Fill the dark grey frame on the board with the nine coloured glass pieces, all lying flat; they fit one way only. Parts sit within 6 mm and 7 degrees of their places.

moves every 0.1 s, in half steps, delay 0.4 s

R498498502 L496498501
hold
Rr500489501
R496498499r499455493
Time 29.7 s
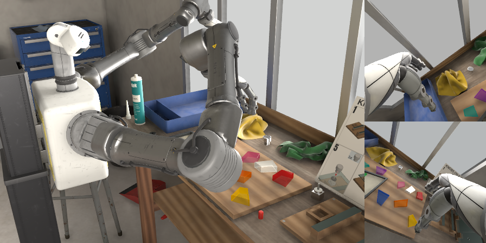C522 R531598509500600500589500545104t509490633i525612635m507613635r489613631e511588421 L537583628500600500411500455104t509510633i525388635m506387635r489387631e452578663

Ri501500500r499436468
Rr500445443
Rr501474448
hold
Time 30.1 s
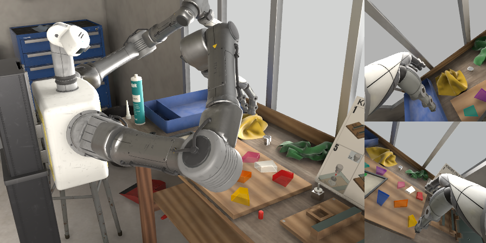C522 R531598509500600500589500545104t509490633i525612635m507613635r489607632e511588421 L537583628500600500411500455104t509510633i525388635m506387635r489387631e452578663

hold
R498500502t500502501i500499500
R505510509500502500500t501506501i500496501m500496500 L490498513e485492510
R516526516500504500500t501509501i500493501m500493500 L482498530e467484522
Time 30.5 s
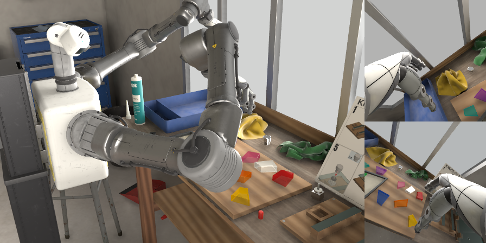C522 R531598509500600500589500545104t509490633i526612635m507613635r488543576e511588421 L537583628500600500411500455104t509510633i525388635m506387635r489387631e452578663

R531546528500508500500t502510500i500490500m500490500 L467498556e451490534
R542564538500510500500t501507500i500489500m500489500 L454498577e442504543
R552580549500512500500i500491499m500489500 L443500598e431516550
R560592554500514498500t500502499i500497500m500495500 L437498611e421516550
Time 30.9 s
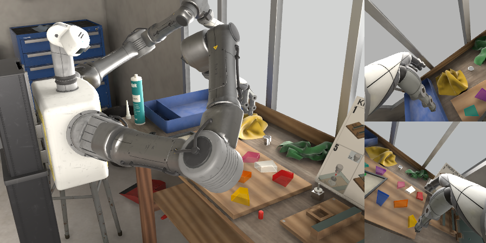C522 R533600510500600500590500544101t509493634i526610636m507611635r489543572e511588422 L536583629500600500411500455104t509510633i525388635m506387635r489387631e451577663

R562596554500514498500i500497500m500496500 L431500618e409512549
R562596554500514498500t501504500 L428498622e410512543
R564596554500516498500 L428498620
R562596554500516498500 L433498614
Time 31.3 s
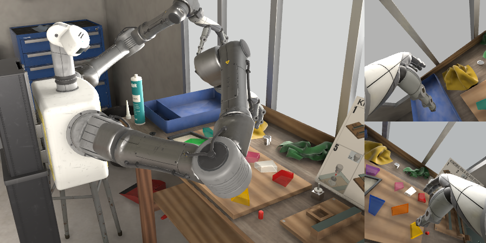C522 R542614518498600500593501537079t511502634i526596635m506597635r489543572e518595427 L526583646500600500411500455104t509510633i525388635m506387635r489387631e438577672

R556584547500512498500t500501500i500498500m500498500 L441498603
R546568538500510498500t500507500i500495500m500495500r500501497 L449498586
R531548526500508498500t500501500i500501500m500499500r500500499 L462496562
R518530516i500502500m500502500 L475498539
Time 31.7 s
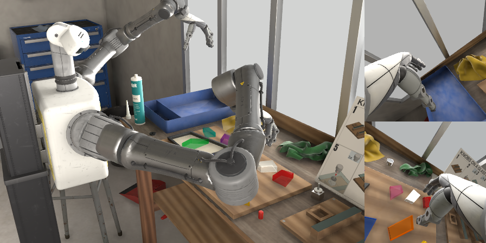C522 R556635530498600500596502527073t511506634i526595636m506595635r489543572e525607438 L512584671500600500411500455104t509510633i525388635m506387635r489387631e419580681

R509514505502502498500r500500502 L486498518
Rr500500501
R500498498
hold
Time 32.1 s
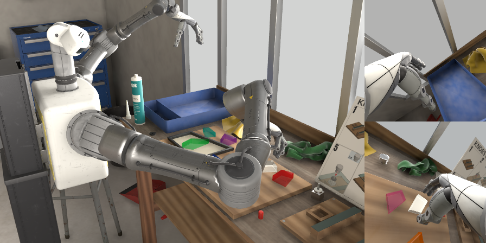C522 R564648537498600499598502521067t512509634i526593636m506592635r489544570e529616447 L503584688500600500411500455104t509510633i525388635m506387635r489387631e406581685

hold
hold
hold
R496496498 L498496498
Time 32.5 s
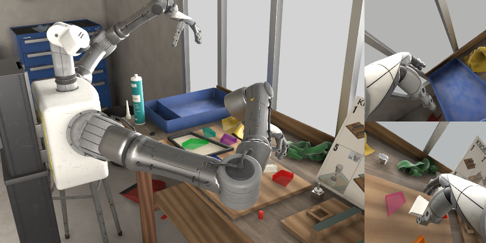C522 R565649538498600500598502520071t511507634i526595636m506595635r489543571e530617447 L502584689500600500411500455104t509510633i525388635m506387635r489387631e405581685

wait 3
R498512500500502498500
R498524500e498524502 L496498498
R498528500500500498500
R498524498 L498498498
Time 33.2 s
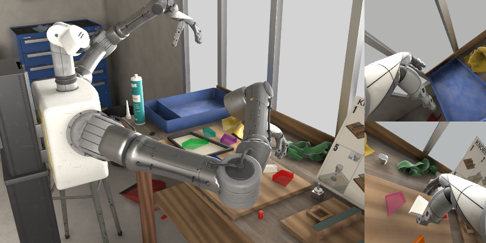C522 R565649537498600500598502520071t511507634i526595636m506595635r489543571e530617447 L502583689500600500411500455104t509510633i525388635m506387635r489387631e405581685

R498514498
R498510500
R498504500
hold
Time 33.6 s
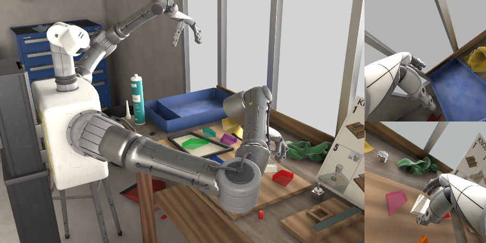C522 R565653538499600500598501520071t511507634i526595636m506595635r489543571e529620447 L502583689500600500411500455104t509510633i525388635m506387635r489387631e405581685

hold
R498500498
R498504498
R498506498
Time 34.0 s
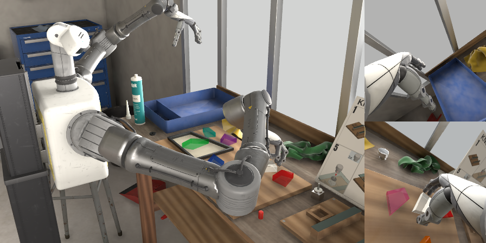C522 R565656538500600500598500520071t511507634i526595636m506595635r489543571e529621447 L502583689500600500411500455104t509510633i525388635m506387635r489387631e405581685

R498506500
R498504500
R498504500
R500504498
R500506498
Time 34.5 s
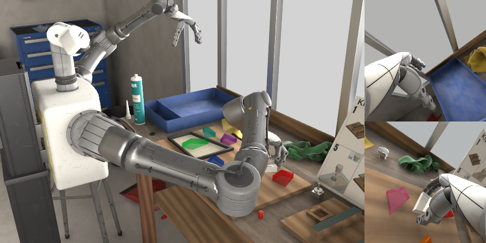C522 R565656537500600500598500520071t511507634i526595636m506595635r489543571e528621447 L502583689500600500411500455104t509510633i525388635m506387635r489387631e405581685

R498506500
R498508500
R498510500
R498498498m501500501
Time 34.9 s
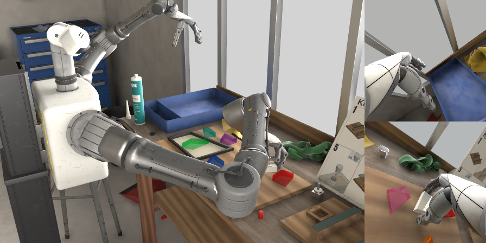C522 R565658538500600500598500520071t511507634i526595636m506595635r489543571e528622447 L502583689500600500411500455104t509510633i525388635m506387635r489387631e405581685

hold
R500500500500500500500
R498500500
hold
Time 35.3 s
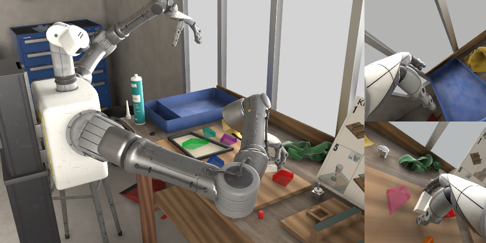C522 R565658538501600500598499520072t511507634i526595636m506595635r489543571e528622447 L502583689500600500411500455104t509510633i525388635m506387635r489387631e405581685

hold
R498492498499500504500t500502500i500498500m500497500
R500486498499500506500t501504500i500496500m500495500
Ri500496500
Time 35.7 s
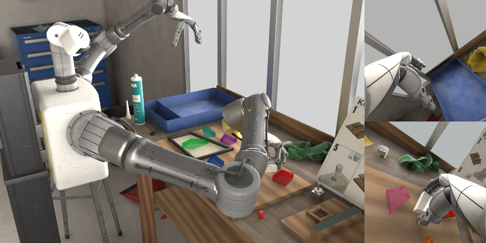C522 R565658538501600500598499520072t511507634i526595636m507594635r489543571e528622447 L502583689500600500411500455104t509510633i525388635m506387635r489387631e405581685

R498494500t501504500i500496500m500495500
Rt501504500i500495500m500495500
Rt501504500m500495500
Rt501504500i500495500m500499500
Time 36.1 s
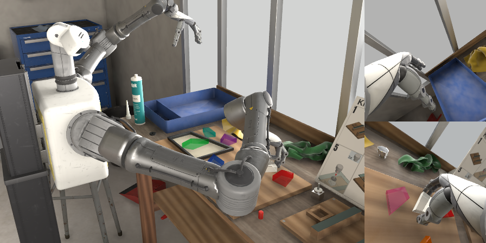C522 R565656537498600500598502519066t512509634i526592636m507591636r489543571e529621447 L502583689500600500411500455104t509510633i525388635m506387635r489387631e405581685

Rt501504500i500495500m500501500
Rt500501500i500499500m500499500
Rt500508500i500497500m500495499r500500499
Rt501515498i499493499m500491498r500500497
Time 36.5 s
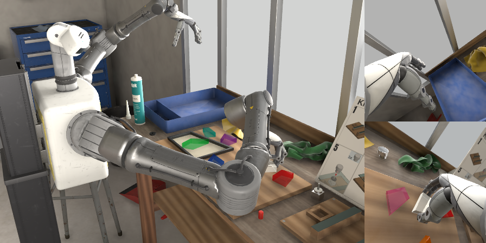C522 R565656538498600499598502520057t513514634i526587636m507587636r489543571e529621447 L502583689500600500411500455104t509510633i525388635m506387635r489387631e405581685

Rt501521497i499490499m500489498
Rt501520497r500500497
Rt501521497i499488499m499488498r500500497
Rt501521496r500500497
Rt501521496r500500497
R498496498t501521496m500489497r500501497
R500488498t501521496i499489498r500501497
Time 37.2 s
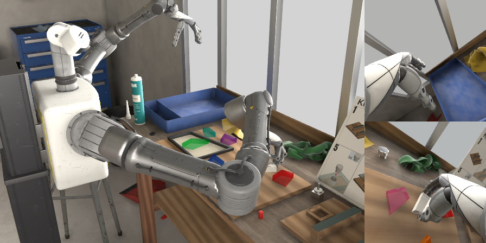C522 R565656537498600499598502520053t513516634i526586636m507585635r489543568e529621447 L502583689500600500411500455104t509510633i525388635m506387635r489387631e405581685

R500478498t501521496r500501497
R498466500t501521496
R498458500500504500500t501522497r500501498
R493458505500514500500t501521497m500490498
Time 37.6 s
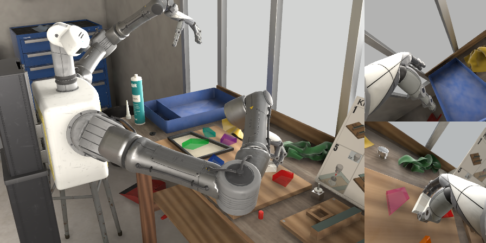C522 R565656537498600499598502520053t513516634i525585636m507584636r489544564e529621447 L502583689500600500411500455104t509510633i525388635m506387635r489387631e405581685

R487464510500526500500t501521497r500502499
R475472521500546500500t501522497e528468564
R466480530498566500500t501522497e536444585
R459488539498582500500t501522497e537424607 Le506502501
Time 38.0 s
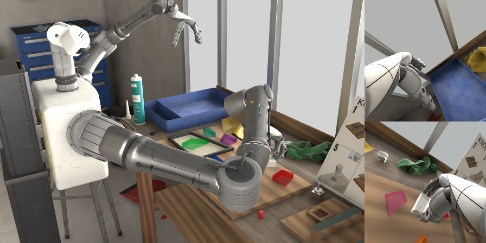C522 R565650537498600500598502519052t513516634i525585635m507583635r489545561e530617448 L502583689500600500411500455104t509510633i525388635m506387635r489387631e405581685

R456492545498590500500t501521497e529386621 Le504498501
R454496543496596499500t501521497e516364631
R455494539496598499500t501521497e500370627
R455492539498598500500t501522497e490404624
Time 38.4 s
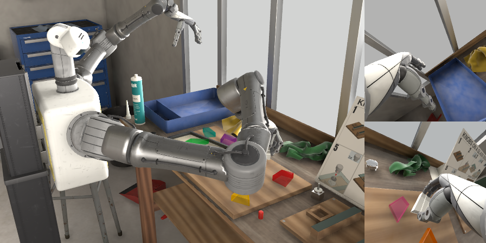C522 R561645541498600501599502487052t513516634i526585635m507584635r489547560e535611459 L502583689500600500411500455104t509510633i525388635m506387635r489387631e405582685

R455494541498598500500t501522497e486438613
R455496541498598500500t501522496e485466601
R457498541500598500500t501522496e483474585
R455498541502598502500t501521496e481470570
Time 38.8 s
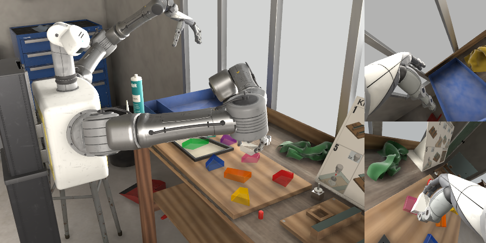C522 R552645550499600501570502429052t513516634i526585635m507583635r489547560e538586483 L502583689500600500411500455104t509510633i525388635m506387635r489387631e405581685

R455498541502598502500t501521496e479466558
R455500541502598500500t501521496e480470546
R457504541502594500500t501521496e489488527
R461508535504584502500t501521497e501508508
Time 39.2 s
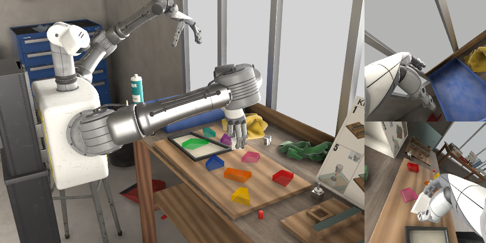C522 R542644559501600500507500400052t513516634i526585635m507584636r489547560e535576503 L502583689500600500411500455104t509510633i525388635m506387635r489387631e405581685

R468514528504572502500t501521497
R477520519504552502500t500521497
R484520512502532502500t501521496
R491512505502514500500t500522496
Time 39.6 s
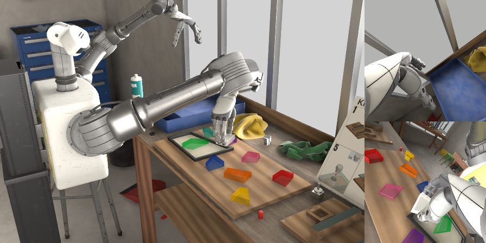C522 R533645568502600500442501418052t513516634i526585635m507584636r489547560e531570512 L502583689500600500411500455104t509510633i525388635m506387635r489387631e405581685

R496504499502504500500t500522496
Rt500521497
Rt500521497
Rt500521496
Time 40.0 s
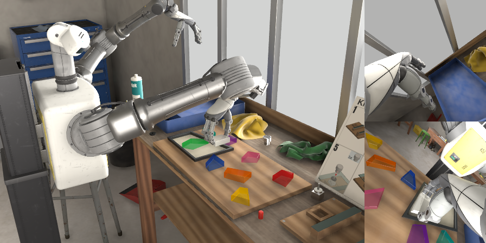C522 R528648573501600500415501447052t513516634i526585635m507584636r489547560e532573511 L502583689500600500411500455104t509510633i525388635m506387635r489387631e405581685

Rt500521496
R498500498t500522496
R500504498t500521496
R500508500t500521497
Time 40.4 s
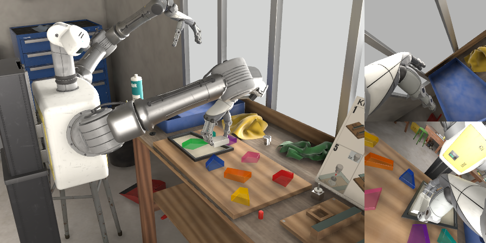C522 R528649573501600501414501448052t513516634i526585635m507584636r489547560e533574510 L502583689500600500411500455104t509510633i525388635m506387635r489387631e405581685

R500510500t500521497
R498510498t500521496
R499510496t500521496i500490499
R499510496t500522496
R498510498t500521497
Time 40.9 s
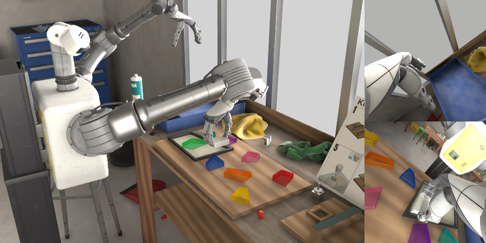C522 R528650573501600501414501448052t513516634i526585635m507584636r489547560e533575511 L502583689500600500411500455104t509510633i525388635m506387635r489387631e405581685

R498510498t500521497i499490499
R498510498t500521497
R498508498t500521497
Rt500521496m499490497
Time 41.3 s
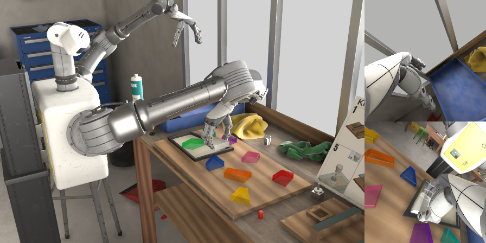C522 R528653573501600501414501448052t513516634i526585635m507584636r489547560e533576511 L502583689500600500411500455104t509510633i525388635m506387635r489387631e405581685

Rt500521497
Rt500521497
Rt500521497
R500500498t500512499i499494500m500495499
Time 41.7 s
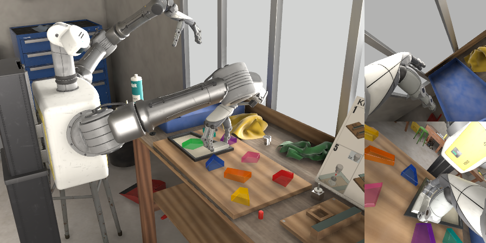C522 R528655573501600501415501448052t513516634i526585635m508584636r489547560e533577511 L502583689500600500411500455104t509510633i525388635m506387635r489387631e405581685

Rt500501500i500499500m500499500
Rt500499500i500501500m500501500
Rt500499500
Ri500501500m500501500
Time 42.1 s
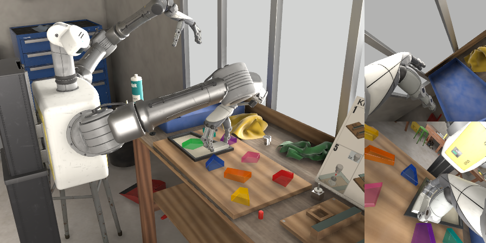C522 R528655573501600501414501448052t513516634i526585635m507584635r489547560e533577511 L502583689500600500411500455104t509510633i525388635m506387635r489387631e405581685

Rt500499500i500501500m500501500
Rt499496500i500505500m500504500
Rt499495500m500506500r500498505
Rt499497500
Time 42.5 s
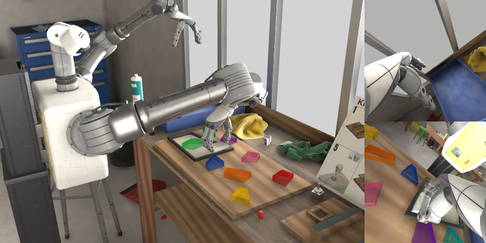C522 R528656574501600501414501448056t513514634i526587636m507585636r489547560e533578511 L502584689500600500411500455104t509510633i525388635m506387635r489387631e405581685

Rt500499500r500499506
R498490498t500501500r500499506
R498476498r500499505
R503464490500504500500r500499504
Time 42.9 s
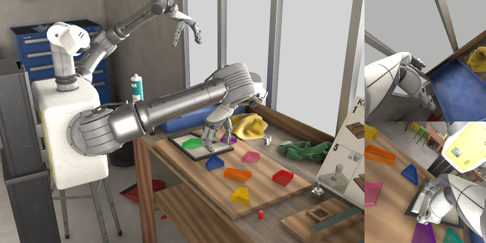C522 R528656573501600501414501448064t512510634i526591636m507590636r489546563e533578511 L502583689500600500411500455104t509510633i525388635m506387635r489387631e405581685

R515460478500512500500
R532464458500526500500
R550474436500542500500
R567484416500556502500e510496406
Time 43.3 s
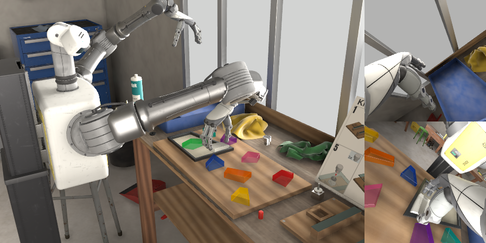C522 R528653573501600501414501448065t512510634i526592636m507592636r489544570e533576511 L502583689500600500411500455104t509510633i525388635m506387635r489387631e405581685

R579492401500564502500
R586498394500570500500
R586500392498572500500
R586500392498572500500
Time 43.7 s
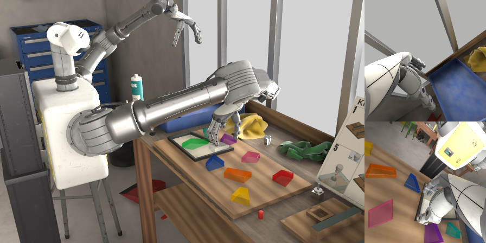C522 R536646564501600501405501469065t512510634i526592636m507592636r489544571e534573500 L502583689500600500411500455104t509510633i525388635m506387635r489387631e405581685

R586502392500570500500
R582506397500566500500e484512421
R570508410500558498500
R553510432498546498500
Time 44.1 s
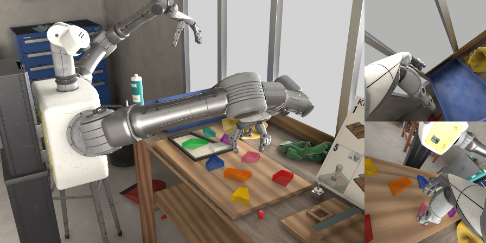C522 R554646542500600499402501519065t512510634i526592636m507592636r489544571e535574476 L502583689500600500411500455104t509510633i525388635m506387635r489387631e405581685

R536510456498530498500
R519508476500518498500
R505504491
hold
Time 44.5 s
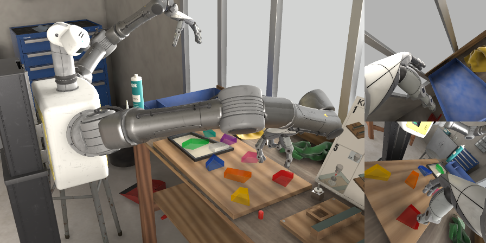C522 R570647522500600499420500561065t512510634i526592636m507592636r489544571e531576458 L502583689500600500411500455104t509510633i525388635m506387635r489387631e405581685

hold
hold
hold
hold
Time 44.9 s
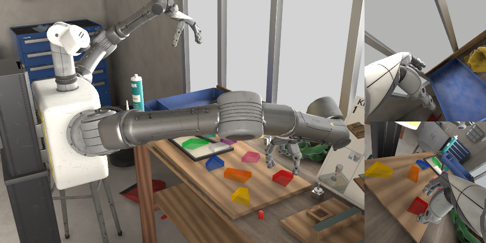C522 R574649518500600499428501569065t512510634i526592636m507592636r489544571e530578453 L502583689500600500411500455104t509510633i525388635m506387635r489387631e405581685

hold
R500510500t500502500i499497500m500497500
R502524500500502500500t500504500i499498500
R500528498t500501500i500499500m500499500
R498524498t500502500i500499500m500498500
R498516498t500500499m499500500
R498510500
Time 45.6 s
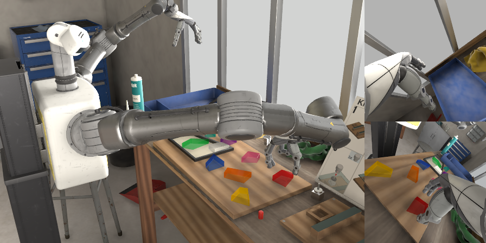C522 R574650518501600499428501569064t512511634i526591636m507591636r489544571e530578454 L502583689500600500411500455104t509510633i525388635m506387635r489387631e405581685

Rt500499500
hold
hold
Rt501504500i500497500m501496500
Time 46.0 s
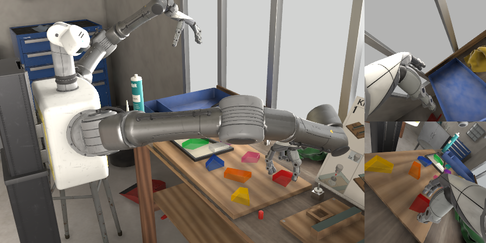C522 R575655518500600499428501570059t512513634i526589636m507589636r489544571e531581454 L502583689500600500411500455104t509510633i525388635m506387635r489387631e405581685

Rt501505500i500495500m501495500
Rt501505500m500495500
Rt501504500i500495500m500494500
Rt501504500i500494500m500494500
Rm500494500
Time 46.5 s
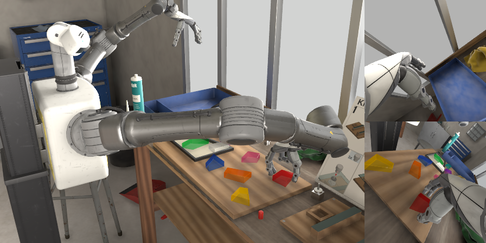C522 R575656518501600499428501570060t512513634i525588636m506589636r489544571e531581454 L502583689500600500411500455104t509510633i525388635m506387635r489387631e405581685

Rt501504500i500494500m500494500
Rt500503500i500498499m500498499
Rt501511499i500495499m500495498r500500498
Rt501519496i499492498m500493497r500500497
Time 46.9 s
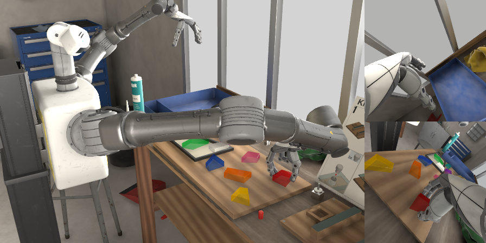C522 R575656518501600499428501570047t513519634i525582636m507581636r489544571e531581454 L502583689500600500411500455104t509510633i525388635m506387635r489387631e405581685

Rt502521495i499491498m499491497r500500497
Rt502521495i499489498m499489497r500500497
Rt501520496r500500497
Rt501520496r500500497
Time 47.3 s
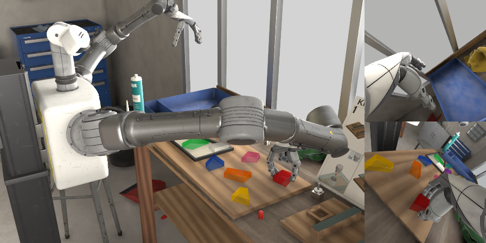C522 R575656518501600499428501570043t513520634i526579635m507578635r489544570e531581454 L502583689500600500411500455104t509510633i525388635m506387635r489387631e405581685

Rt501520496r500501497
Rt501521496r500501497
Rt501521496r500501497
Rt501521496r500501497
Rt501521496m500490497
